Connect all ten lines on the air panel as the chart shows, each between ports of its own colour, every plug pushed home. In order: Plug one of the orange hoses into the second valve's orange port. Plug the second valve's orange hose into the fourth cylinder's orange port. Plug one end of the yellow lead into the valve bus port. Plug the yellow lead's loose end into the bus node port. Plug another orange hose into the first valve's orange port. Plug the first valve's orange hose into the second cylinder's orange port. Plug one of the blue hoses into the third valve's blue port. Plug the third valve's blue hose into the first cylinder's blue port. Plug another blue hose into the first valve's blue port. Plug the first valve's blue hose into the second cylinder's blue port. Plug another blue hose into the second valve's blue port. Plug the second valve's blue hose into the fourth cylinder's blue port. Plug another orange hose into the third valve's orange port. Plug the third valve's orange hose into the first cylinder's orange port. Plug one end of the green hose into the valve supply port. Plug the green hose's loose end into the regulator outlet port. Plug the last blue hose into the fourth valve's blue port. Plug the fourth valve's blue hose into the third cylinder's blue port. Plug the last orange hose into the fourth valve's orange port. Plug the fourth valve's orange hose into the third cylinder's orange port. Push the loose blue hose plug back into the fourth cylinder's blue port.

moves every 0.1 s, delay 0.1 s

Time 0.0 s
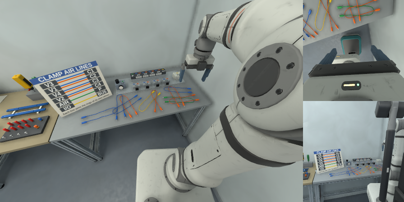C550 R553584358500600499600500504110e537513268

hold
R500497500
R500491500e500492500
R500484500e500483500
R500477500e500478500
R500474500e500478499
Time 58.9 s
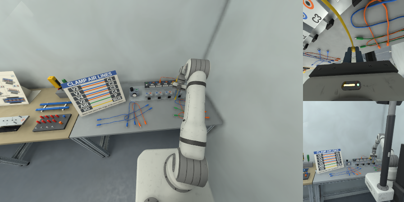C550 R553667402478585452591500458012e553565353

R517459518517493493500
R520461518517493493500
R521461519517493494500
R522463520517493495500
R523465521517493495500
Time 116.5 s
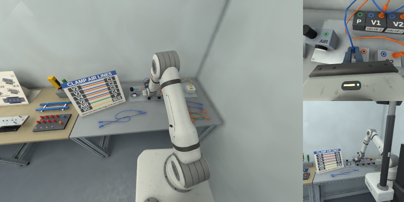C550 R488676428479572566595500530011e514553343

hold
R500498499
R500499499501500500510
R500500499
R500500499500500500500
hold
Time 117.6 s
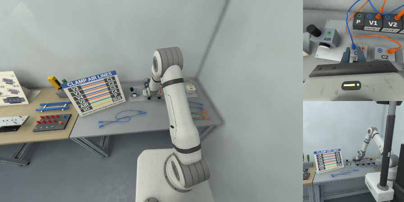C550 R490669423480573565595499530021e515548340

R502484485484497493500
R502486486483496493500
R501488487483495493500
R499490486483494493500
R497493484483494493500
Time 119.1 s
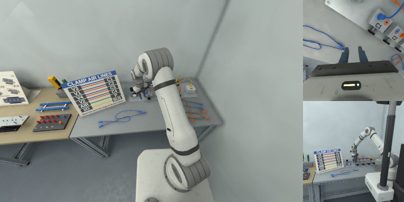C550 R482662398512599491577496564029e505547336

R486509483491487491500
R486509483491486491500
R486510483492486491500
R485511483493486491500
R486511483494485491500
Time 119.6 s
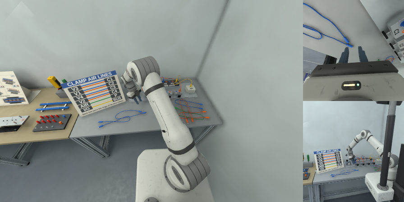C550 R473668388534592480556498583029e494556337

R488513484494484492500
R489515486495483493500
R492518490496483493500
R496520494497484494500
R499513498499490497500
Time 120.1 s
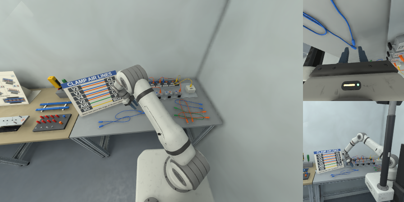C550 R468676381552584485528500596029e483564336

R500504499
R500500499500500500500
hold
hold
R509503499499500493491
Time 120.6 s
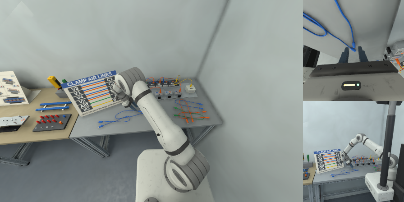C550 R468678381554583487523500597029e480566335

R517506497497500487500
R517510497496500485500
R514511497497500487500
R509512498498500490500
R505512499498500493500
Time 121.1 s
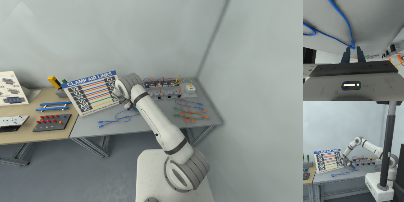C550 R475682379570569484523500597020e477575338

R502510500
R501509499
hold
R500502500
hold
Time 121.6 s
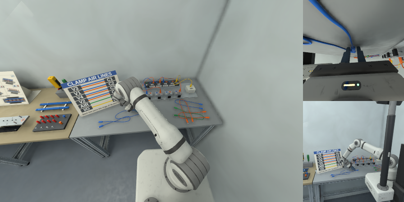C550 R476687379573566483523500597020e475581340

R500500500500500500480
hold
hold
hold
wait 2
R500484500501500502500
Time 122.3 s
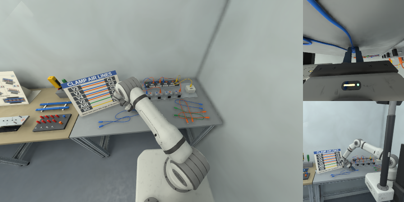C550 R475687379573566483523500597012e475582340

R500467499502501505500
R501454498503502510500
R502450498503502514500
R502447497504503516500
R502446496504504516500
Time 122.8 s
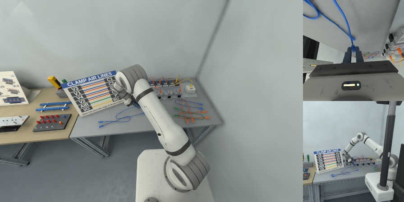C550 R476667379561578484525500597012e482563334

R502446495504503515500
R502446495504503514500
R502446495504503513500
R502446494504504513500
R502446494504504512500
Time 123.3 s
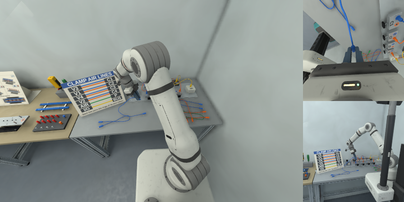C550 R477639376537592488531500595012e499537320

R503445494504503512500
R503445494503503511500
R503445494503503510500
R502445494503503509500
R503445493503504508500
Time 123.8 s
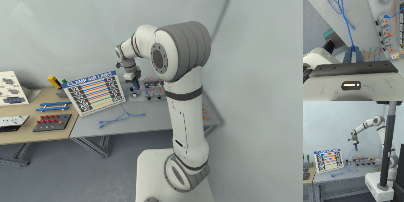C550 R478612374519598493536500593012e514523304

R504445494503504508500
R503445494503503507500
R503445494503503506500
R504445494503504505500
R506445494502504504500
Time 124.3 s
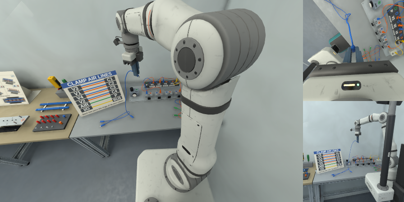C550 R480580370504600499542500591012e523517291

R508445494501503504500
R510446494501503503500
R515451491501504502500
R524469486501504501500
R531492481500503501500
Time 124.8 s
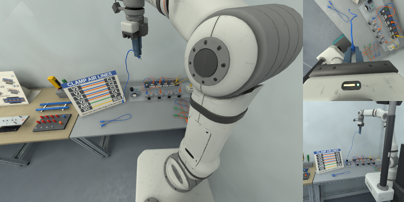C550 R484555367498600501548500588012e528515285

R527521484500503500500
R518543490500503499500
R509554498499503497500
R506554504498504497500
R504551514498504497500
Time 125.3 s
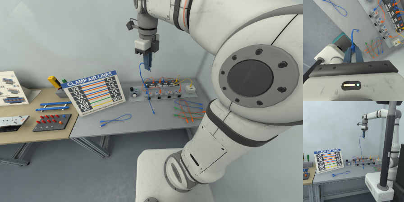C550 R496570361500600501553500584012e534514275

R503547524498503497500
R501541535497503496500
R500535542497503495500
R499530546496504494500
R499527547496504494500
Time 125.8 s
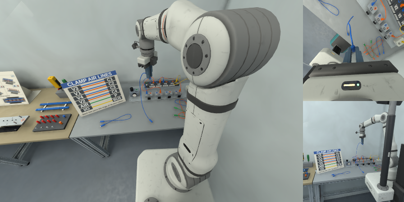C550 R497592377507600494559500581012e527517291

R499525548496503493500
R498523545496503493500
R499514528497502496500
R500505510
hold
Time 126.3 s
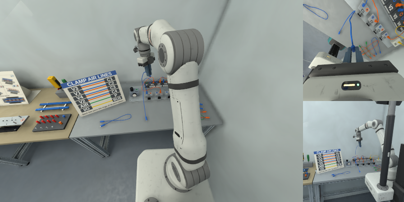C550 R496603397516598486563501578012e519529317

hold
hold
hold
hold
hold
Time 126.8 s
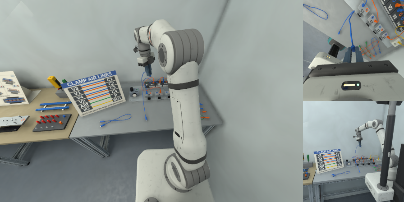C550 R496603397516598487563500578012e518529318

hold
hold
R500510518505503505500
R500522537510506511500
R501528546511508513500
R500527546512508513500
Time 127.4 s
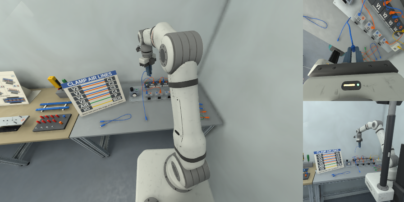C550 R496609407506600494567500574012e519531321

R499526544514508513500
R500527545514508513500
R501528545514508512500
R500528545515508512500
R500528544515508511500
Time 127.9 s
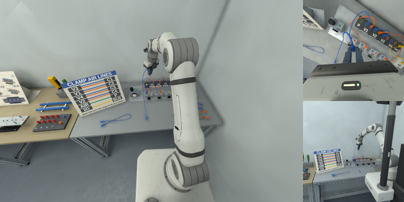C550 R496623430485597518577500564012e523538331

R500529543515508511500
R500531543515508510500
R501532541516508510500
R500534536516507509500
R501535530514507508500
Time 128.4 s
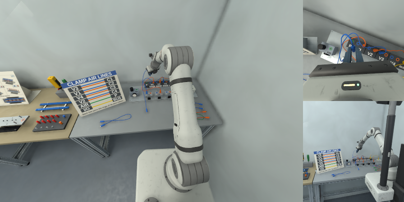C550 R496640452472585545585500552012e525547342

R501534521511506506500
R502530514507504504500
R501525508
R500520506
R500511503501500500500
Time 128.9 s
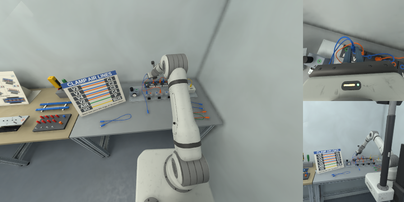C550 R496656461469576558589500546012e525558350

hold
hold
hold
hold
R500500500
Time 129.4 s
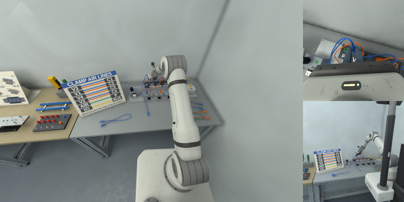C550 R496657461469575558589500546012e525560351

hold
hold
hold
hold
hold
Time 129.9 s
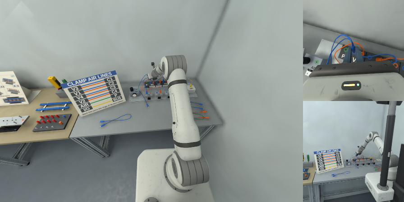C550 R496658461469575558589500546012e525560351

hold
hold
hold
hold
R497498498503500502500
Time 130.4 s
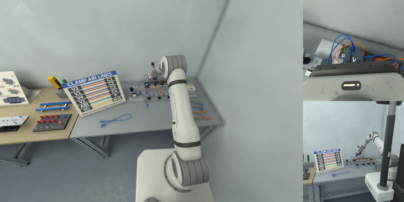C550 R496658461469575558589500546012e525560351

R497498496506500504500
R498498494508500504500
R500499495508500504500
R499499495508500504500
R499498495508500504500
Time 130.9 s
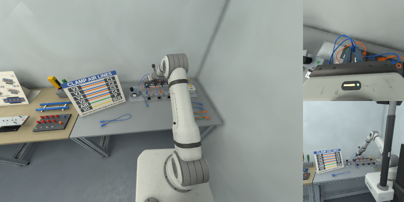C550 R495657459465566566589501546012e526558350

R499497495508500504500
R500498496508500504500
R500506498505500502500
R500514499
R500518500
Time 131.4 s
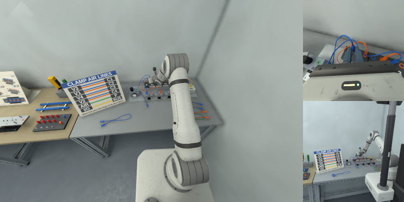C550 R495658457462556573589500546012e526557350

R500518500
R500516500
R500513500
R501507502
R502502505
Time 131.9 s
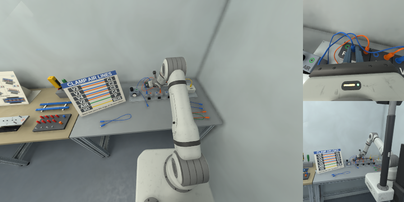C550 R495667457462556573589500546012e526563353

R502500507
R502500507
R503500506
R503499506
R501498503
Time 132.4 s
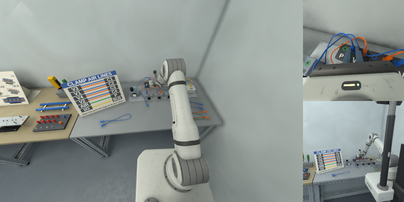C550 R496667461461556573589500547012e526565354

R500498500
R500499499
R500501499
R500504500
R500506500
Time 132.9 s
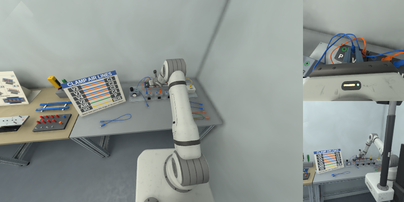C550 R496667461461556573589500546012e526565354

R500507500
R499511500500500500500
R499514499
R499517500
R499517500
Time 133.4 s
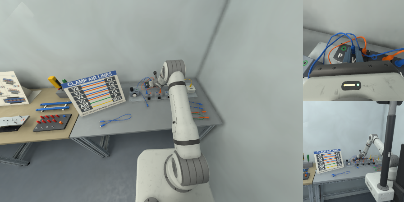C549 R496669462461554575589499546012e526567356

hold
R500505499
R500498499
R500496499
hold
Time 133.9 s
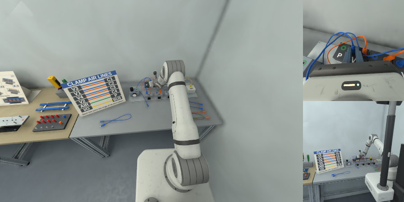C550 R496670461461556574589500546012e527568355

hold
R500498499
R500499499500500500510
hold
hold
hold
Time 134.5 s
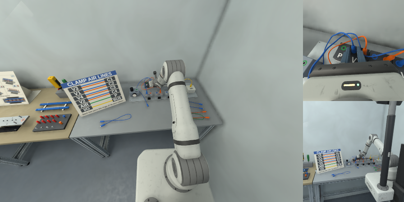C550 R496669461462556573589500546022e526567356

R501499497
R506490487
R512481477499500500508
R513477474494500497500
R510480476488500494500
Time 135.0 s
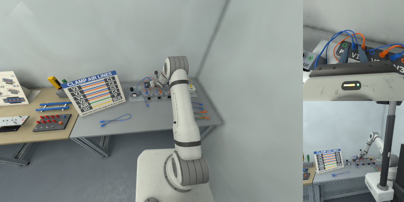C550 R500664455462557573589500546030e528561352

R508484481486501493500
R507488484488501494500
R504491487490501495500
R503493488492501495500
R502492489492500496500
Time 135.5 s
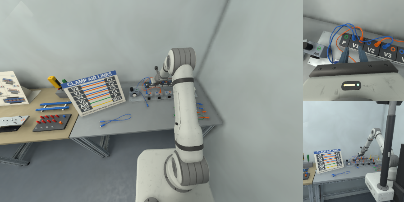C550 R503657446470575559589500545030e528549344

R502493488492500496500
R501493486491501496500
R499492483490501495500
R497491479487501494500
R494491475484501492500
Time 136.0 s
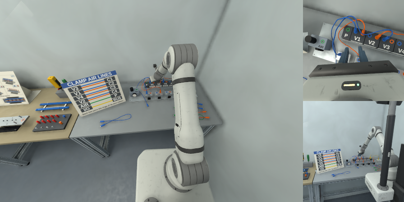C550 R503653438477585547590500545030e527545339

R492494473482501491500
R490497472482501491500
R488501471482501491500
R488506471482501491500
R488511473482501492500
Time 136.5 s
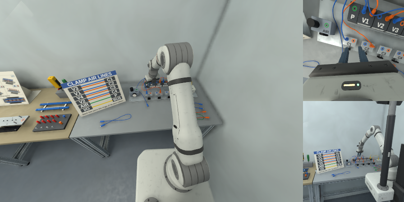C550 R498651424492598518590500543030e521543336

R488515474481501492500
R489519476481501492500
R489522477482501492500
R490523478482501492500
R490524479482501492500
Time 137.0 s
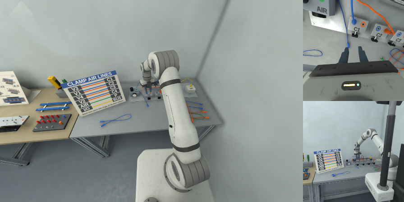C550 R493660411507599485591500541030e513552343

R491526480482501492500
R492527482482501493500
R495529488482501493500
R497528494484501494500
R499519497490501496500
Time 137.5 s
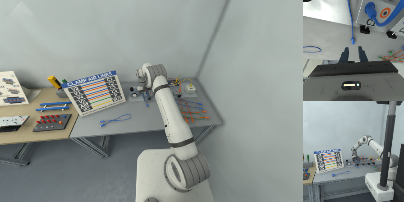C550 R489674402520586454592500540030e505572353

hold
R500499499
hold
hold
hold
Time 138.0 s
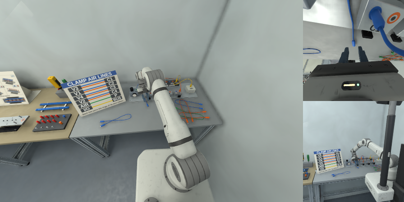C550 R489678402522583449592500539030e504581356

R503505494
R506512489
R506514489499500500500
R504513492
R502512495
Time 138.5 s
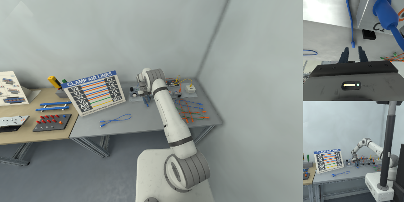C550 R490681398522583448592500539030e504580356

R501512497
R501510499
R500508500
R500504500
hold
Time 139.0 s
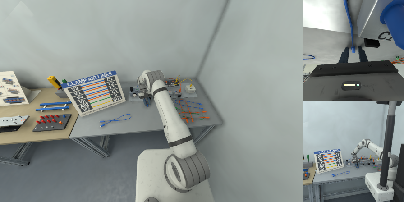C550 R491687397522583448592500539030e504583357

R500501500500501500470
hold
hold
hold
hold
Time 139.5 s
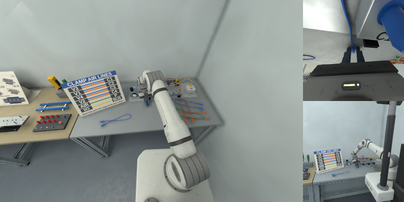C550 R491687397521583448592500538013e504583357

R499501499500500500500
hold
hold
R500486502502500501500
R500472505505500502500
R502461508511501503500
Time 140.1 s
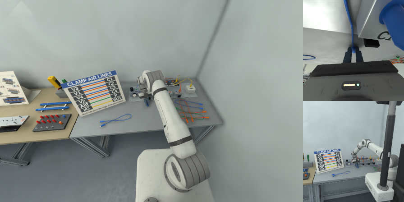C550 R491687397522583448592500538012e504582357

R503460508515502504500
R503460508517502505500
R504461509518502505500
R506461510518502505500
R507462510518502504500
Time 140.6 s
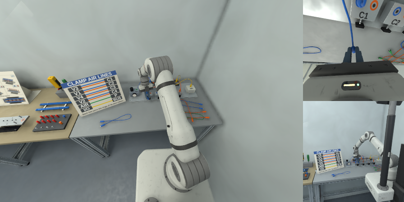C550 R492666402513595472594497535012e510557345

R508462511518502504500
R508462511518501504500
R509463512518501505500
R510464512518501505500
R512466514518501504500
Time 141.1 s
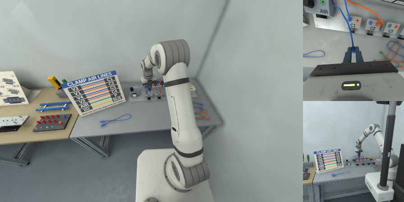C550 R496646408504600505595494531012e517537330

R513469516518501504500
R516477521518501504500
R519488524518500504500
R520505524518500504500
R518519522519500505500
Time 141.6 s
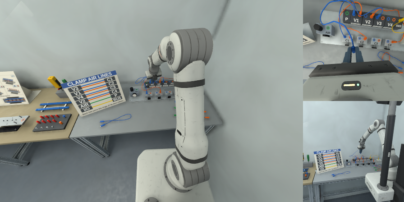C550 R503633417498594534596493528012e524529319

R515529518519500505500
R513533515519500504500
R510535512518499505500
R507537510517498507500
R505537508516497509500
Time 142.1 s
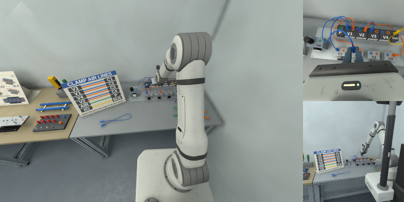C550 R512646427489575565596492526012e528533327

R502537506515496510500
R500533504511496508500
R499529503507497505500
R500524503
R500520502501500501500
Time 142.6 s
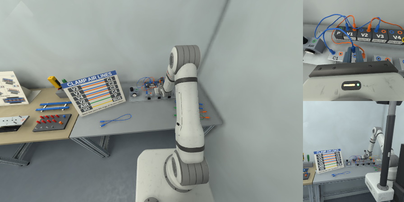C550 R513663430476557578595499530012e531547342

R500511501
hold
R500499500
hold
R500501500
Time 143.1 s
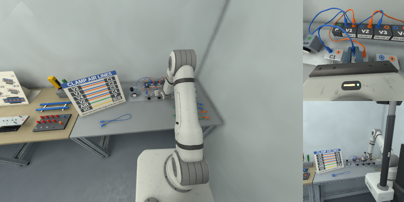C550 R513670431475556579595500530012e531552346

R500503500502500501500
R500506500504500501500
R501506500
R500505500
R500504500501500500500
